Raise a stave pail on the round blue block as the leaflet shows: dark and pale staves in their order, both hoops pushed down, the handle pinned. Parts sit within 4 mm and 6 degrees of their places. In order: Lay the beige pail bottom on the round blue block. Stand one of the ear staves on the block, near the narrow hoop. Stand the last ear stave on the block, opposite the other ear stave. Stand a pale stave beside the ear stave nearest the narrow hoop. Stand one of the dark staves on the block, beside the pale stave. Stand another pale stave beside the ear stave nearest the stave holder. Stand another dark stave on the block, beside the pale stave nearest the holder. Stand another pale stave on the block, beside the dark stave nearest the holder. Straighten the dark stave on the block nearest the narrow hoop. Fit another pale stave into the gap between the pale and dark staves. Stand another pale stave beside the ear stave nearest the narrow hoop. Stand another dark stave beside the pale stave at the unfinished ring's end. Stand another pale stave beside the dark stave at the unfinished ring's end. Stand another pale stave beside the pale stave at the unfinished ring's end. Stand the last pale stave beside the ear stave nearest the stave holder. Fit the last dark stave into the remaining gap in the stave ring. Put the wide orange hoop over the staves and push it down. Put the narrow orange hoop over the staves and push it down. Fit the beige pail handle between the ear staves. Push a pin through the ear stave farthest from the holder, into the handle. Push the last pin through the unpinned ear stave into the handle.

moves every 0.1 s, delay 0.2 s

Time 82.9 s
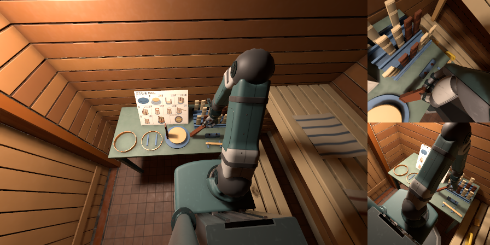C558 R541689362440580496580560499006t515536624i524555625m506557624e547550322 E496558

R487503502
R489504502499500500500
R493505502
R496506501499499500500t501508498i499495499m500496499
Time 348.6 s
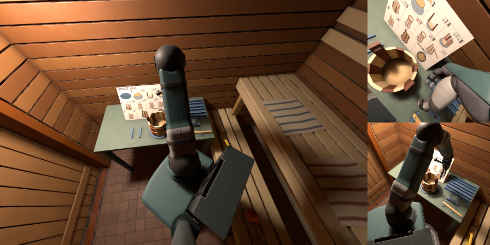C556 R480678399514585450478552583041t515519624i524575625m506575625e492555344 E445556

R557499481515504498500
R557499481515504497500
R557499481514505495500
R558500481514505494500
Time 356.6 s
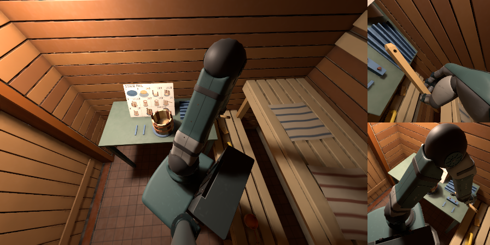C556 R565673380529595494519500598012t515532624i524559625m506559625e528543322 E445556

B500500572
B500500575
B500500577
B500500575
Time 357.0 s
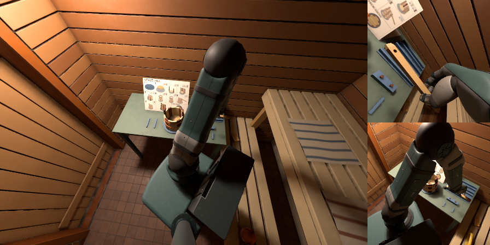C556 R565673380529595494519500598012t515532624i524559625m506559625e528543322 E445556

B500500572
B500500566
B499500559
B499500551
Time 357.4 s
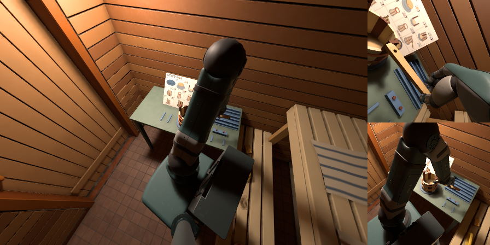C556 R565673380529595494519500598012t515532624i524559625m506559625e528543322 E445556

B500500541
R500499500 B500500529
B500500517
R501500499 B501500505
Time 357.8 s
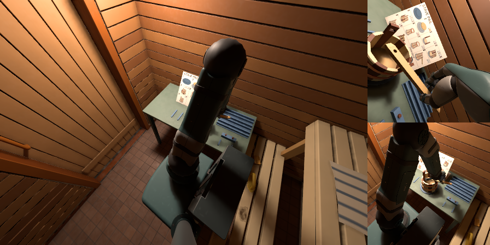C556 R565673380529595494519500598012t515532624i524559625m506559625e527543322 E445556

B505500491
B512500476
R499500501 B520499461
B527499449
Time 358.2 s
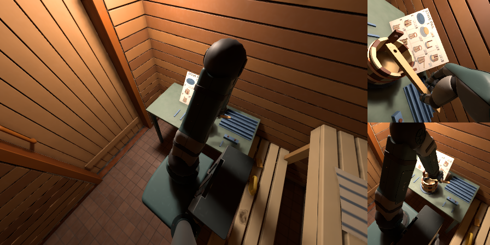C556 R565673380529595494519500598012t515532624i524559625m506559625e527542322 E445556

B532498440
R501500500 B536498432
B538498428
B539497427
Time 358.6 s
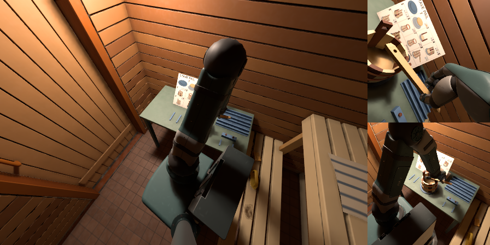C556 R565673380529595494519500598012t515532624i524559625m506559625e528542322 E445556

B538497428
B537498433
B532498441
R500500500 B527498449
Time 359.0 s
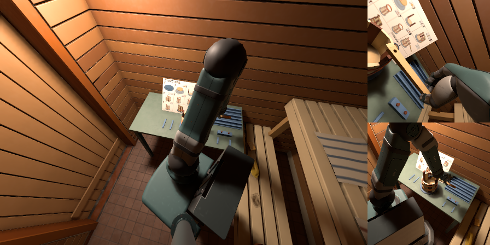C556 R566673380529595494519500598012t515532624i524559625m506559625e528543322 E445556

Rt501521492i498488495 B521499462
B514499477
R500500500 B506500490
R500500500
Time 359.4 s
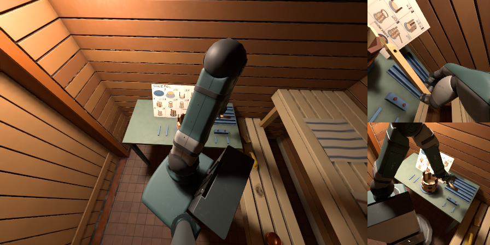C556 R566673380529595494519500598012t515532624i524559625m506559625e528543322 E445556

hold
hold
hold
R504505500500499499500
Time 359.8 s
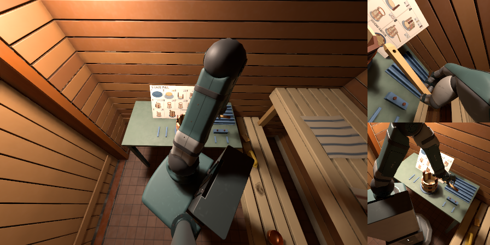C556 R565673380529595494519500598012t515532624i524558625m506559625e527543322 E445556

R509512500499499498500
R514521501498497496500
R516527502498496495500
R507525503499496496500
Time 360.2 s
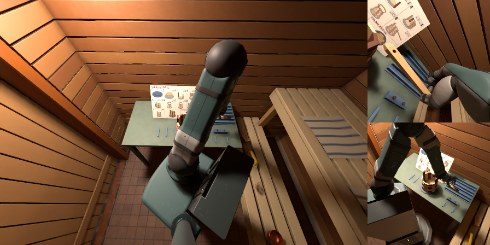C556 R568677381532595494518501598012t515532624i524558625m506559625e531546326 E445556

R494519503499496499500
R486510503
R486504502501498501500
R491502501
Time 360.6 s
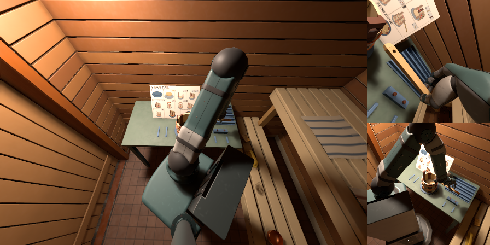C556 R570686382536593493513502599012t515532624i524558625m506559625e535552332 E445556

hold
hold
hold
hold
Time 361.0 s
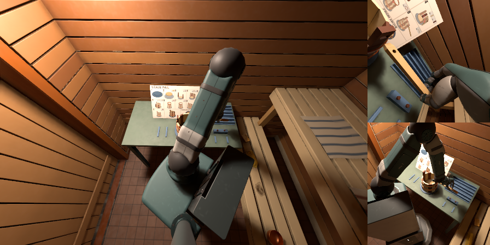C556 R566688382535593495511501599012t515532624i524558625m506559625e534553333 E445556

R498499502t503522493m499488495
R495499503
R494499503501499500500
R494499502
R494500502500499501500
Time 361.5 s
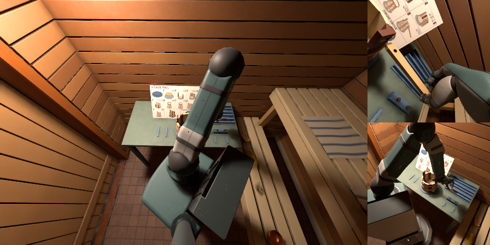C556 R565687383535594495510501599012t515531624i524558625m505558625e533552333 E445556

R494501501
R494501501
R495500501
R497500500
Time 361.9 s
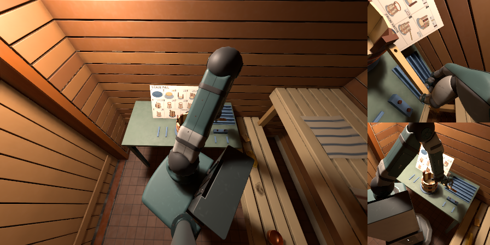C556 R563687384534594496509501600012t516531624i524558625m505558625e532552334 E445556

R499500500500500500500
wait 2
R497500500
R493501501501500501500
R488502502501499501500
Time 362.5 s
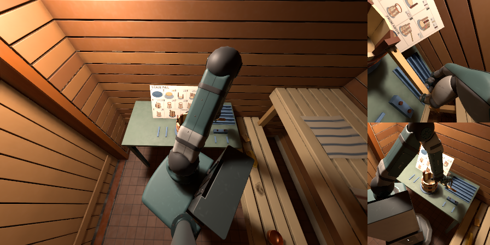C556 R562687384534594496509501600012t515531624i524558625m505558625e532552334 E445556

R484503502500498502500
R482503502500498502500
R481502503501499503500t501523492m500490495
R480502503501499503500
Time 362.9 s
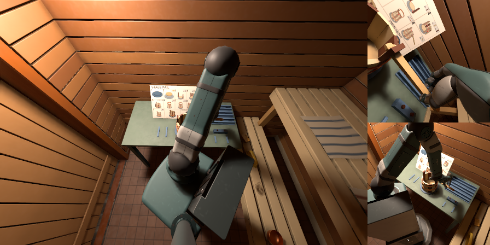C556 R557688384532595497507500600012t515531624i524558625m505558625e530553335 E445556

R480502502501498502500
R479502502501498502500
R479501502500498503500
R479500501500498503500
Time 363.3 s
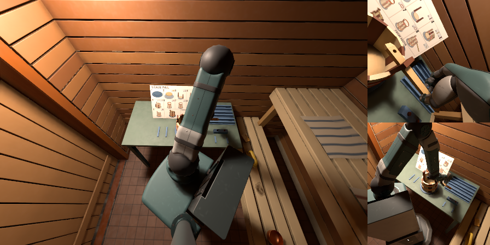C556 R549689385529596499505499600012t515531624i524558625m506558625e527553337 E445556

R480500501500498503500
R482500501501498503500
R484500501t501518494i498492497m500492496
R490500500500499501500t500506498i499497499m500497499
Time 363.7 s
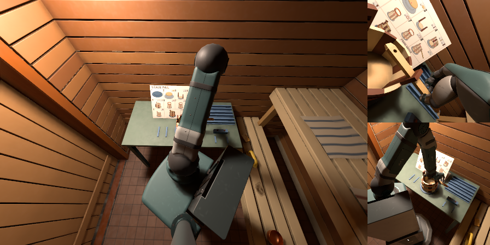C556 R540690386526597500502499600012t515531624i524558625m506558625e523552338 E445556

Rt500499500i500501500m500501500
Rt500497500i500503500m500503500
Rt500495500i500505500m500505500
Rt500491500i500511500m500512500
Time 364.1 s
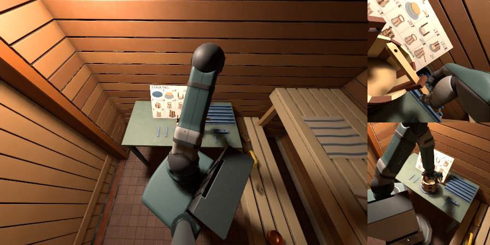C556 R536690386524597501501499600014t515530624i523559625m506559625e521552339 E445556

Rt500494500i500509500m500509500
Rt500498500
hold
hold
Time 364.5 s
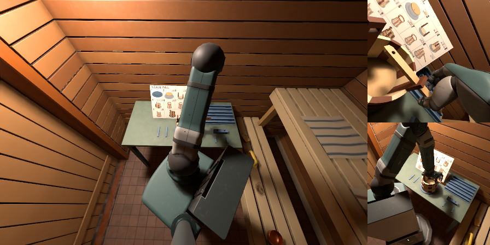C556 R535690386524597501501499600031t515522624i524568625m506569625e521552339 E445556

Rt500501500
R499495500
R499489500
R499482500
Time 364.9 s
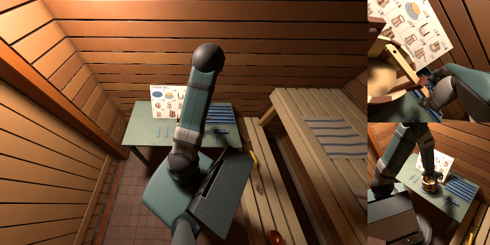C556 R535690386524597501501499600032t515523624i524570625m506570625e521552339 E445556

R498478500
R498480500500499500500
R499486500
R500493500
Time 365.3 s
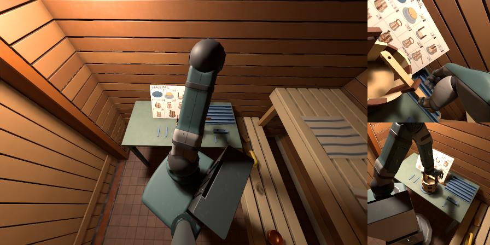C556 R535683386524597501501498600031t515523624i524570625m506570625e518547333 E445556

hold
hold
hold
Rt500496501i500505502m500496498
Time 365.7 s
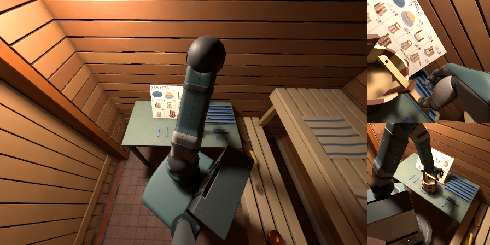C556 R534679386524597501500499600031t515524624i524570625m506570625e517544329 E445556

Rt500486502i498517503m499483487
Rt500474501i497528501m499474467
Rt500472499i495529497m500480461
Rt500477497i494520496m501491468
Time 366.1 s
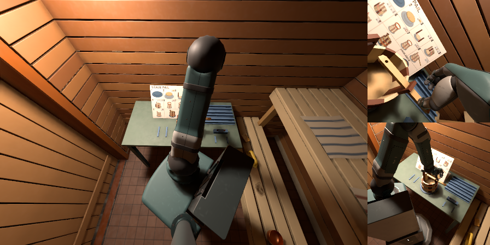C556 R535679386524597501500499600036t515519625i523576627m506564622e517544329 E445556

Ri495509497m501498480
hold
Rm500500495
R499500500t500509501i499495501m500500498
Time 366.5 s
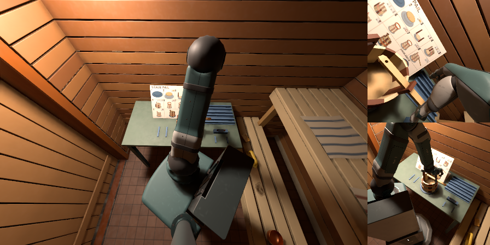C556 R535679386524597501500499600069t515490624i517605624m506544580e517544329 E445556

R495499500500501501500t500516501i499489501
R489498500500501503500t500515501i499488501
R478497500500502506500t500512500i500486500
R469497500500502508500t500513500i500487500
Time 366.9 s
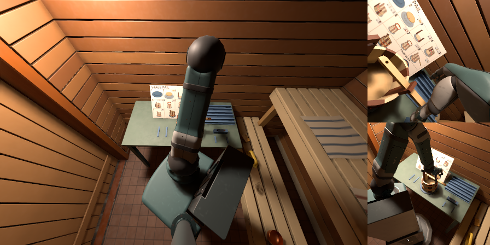C556 R534679386523597501500499600061t515496624i515600625m506544575e517544329 E445556

R465500500500502509500t500514500i500487500
R466503500499503509500t500513500i500487500
R474504501499502507500t500501500i500497500
R483503501500501504500t500508499i501491499m500500498
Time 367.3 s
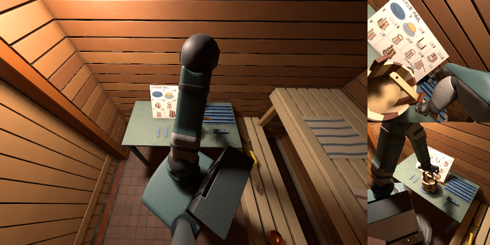C556 R522678386513599501504499600036t515513624i515583625m506544575e512542328 E445556

R491502500t500501500i500495500m500500499
R497501500500500501500t500503500i500496500m500500501
R499500500t500503500i500497500m500500501
Rt501513498i501488498m500500498
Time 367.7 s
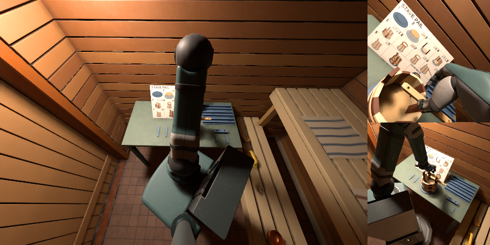C556 R514679386506600500506500600023t515520624i516573625m506544573e509543330 E445556

Rt500503500i500497500m500500499
Rt500497501i500503501m500500501
R500502500t499493501i499507501m500500502
R500507500
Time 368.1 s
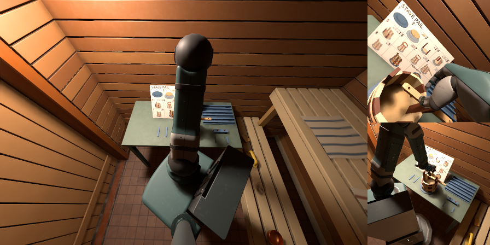C556 R514680386506600500506500600012t516528623i516566624m506543573e509543330 E445556

R500514500
R500519499
R500519499500499499500
R500515500
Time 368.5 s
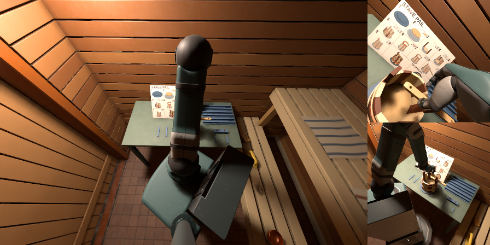C556 R513683386506600500506500600022t515521624i515573625m506543574e510545333 E445556

R500510500500500500500
hold
hold
Rt500506500i500496500
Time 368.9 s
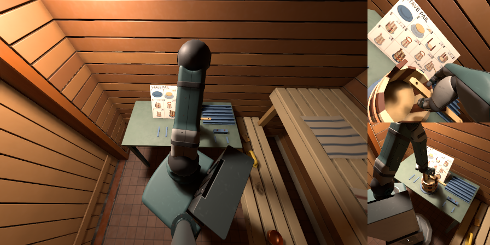C556 R513689385506600499505500600022t515521624i515573625m506543574e510550339 E445556

hold
Rt500506500i500496500
Rt500505500i500496500
Rt500505500i500496500
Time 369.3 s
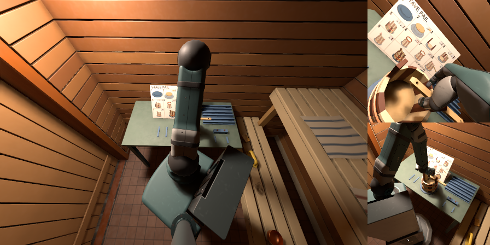C556 R514690385506600499505500600017t515525625i515570625m506543574e510550339 E445556

Rt500504500i500496500
Rt500504500i500496500
Rt500504500i500496500
Rt500504500i500496500
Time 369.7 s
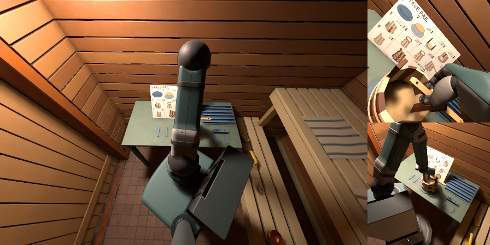C556 R514690385506600499505500600009t515530624i515566625m506543574e510550339 E445556

Rt500505500i500495500
Rt500502499i500497499
Rt501506498i501494498m500500497
Rt500508497i501493497
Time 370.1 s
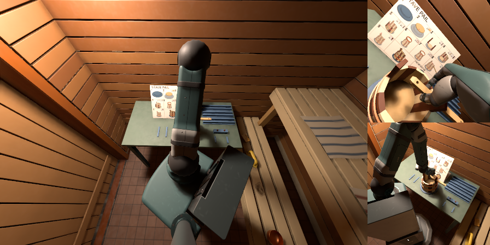C556 R514690385506600499505500600005t515533625i515563626m506543574e510550339 E445556

Rt501509497i501492498m500500497
Rm500500497
Rm500500497
Rm500500497
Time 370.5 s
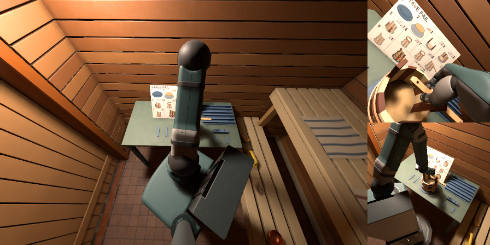C556 R514690385506600499505500600004t515534624i515562625m506544572e510550339 E445556

hold
R496500500m500500497
R492500500500499501500
R490500500500499501500
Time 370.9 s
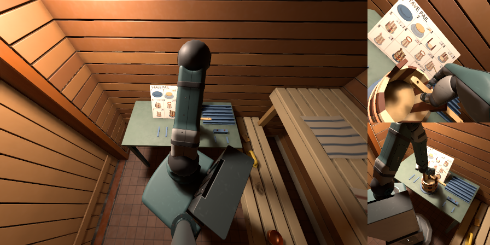C556 R513690385506600499505500600004t515534624i515562625m506544568e510550339 E445556

R489499500500499501500t500507498m500500497
R489499500500498501500
R490500500
R494500500m500501498
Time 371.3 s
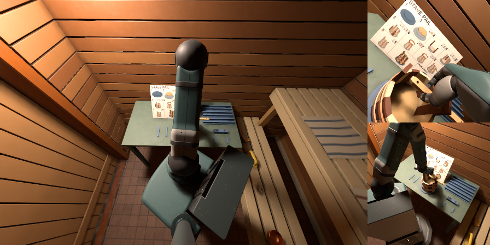C556 R509689385504600499503500600004t515534624i515562625m507544565e508550339 E445556

hold
hold
hold
hold
R499500500500500500500
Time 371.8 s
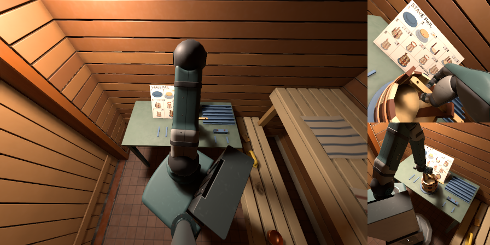C556 R507689385504600500502500600004t515534624i515562625m507545563e507550339 E445556

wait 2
R497500501
R494500501500499501500
R492500500
R492500500500499501500
R492500500
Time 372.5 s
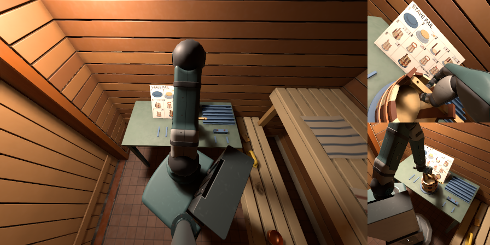C556 R505689385503600500501500600004t515534624i515562625m507545563e506550340 E445556

R493500500500499501500
R495500500
hold
hold
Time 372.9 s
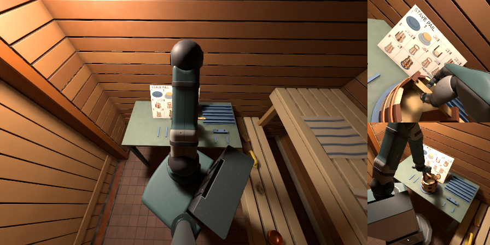C556 R502690385502600500500500600004t515534624i515562625m507545563e504550340 E445556

hold
R497500500500499500500
R494500500
R492500500500499501500
R492500500500499501500
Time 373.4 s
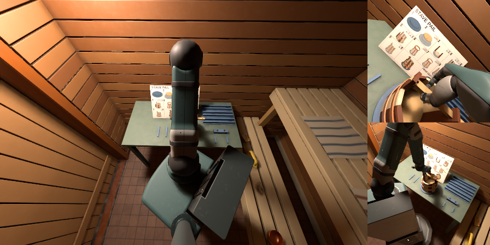C556 R501690385502600500499500600004t515534624i515562625m507545563e504550340 E445556

R491500500
R491500501500499501500
R491500501500499501500
R492500500
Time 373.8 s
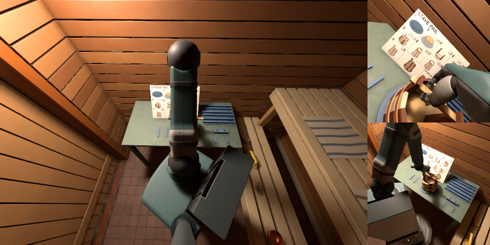C556 R498690385501600500498500600004t515534624i515562625m507545563e502550340 E445556

R495500500500499500500
hold
R499500500
hold
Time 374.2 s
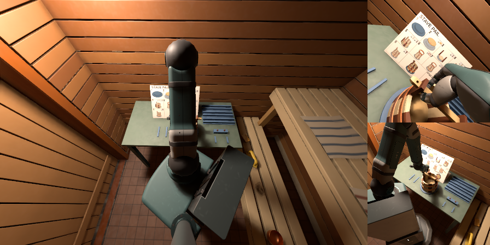C556 R495690386500600500497500600004t515534624i515562625m507545563e501550340 E445556

Rt500505499i501494498
Rt500502500i500498500
Rt500499500i500501500
Rt500497500i500504500
Rt500495500i500505500
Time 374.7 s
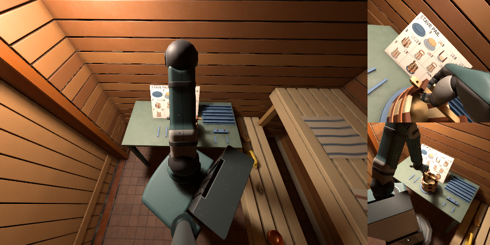C556 R495690386500600500496500600006t516533625i515563626m507545563e501550340 E445556

Rt500491500i500508500m500499505
Ri500505500m500499504
Ri500502500m500500507
Rm500500506
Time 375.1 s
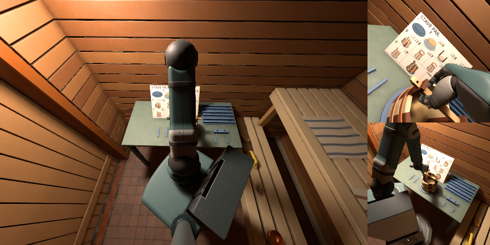C556 R495690386500600500496500600015t516527624i515569626m507544565e501550340 E445556

Rm500500506
Rm500500502
Rm500500502
Rm500500502
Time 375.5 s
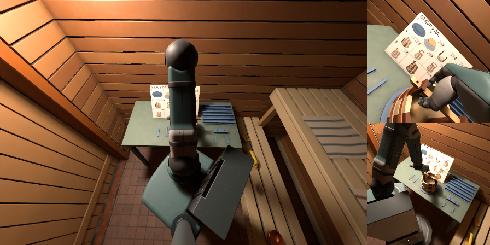C556 R495690386500600500496500600018t515524624i515570626m507544572e501550340 E445556

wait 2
R500492500
R500484500t500501500
R500475499
R504472499500501500500
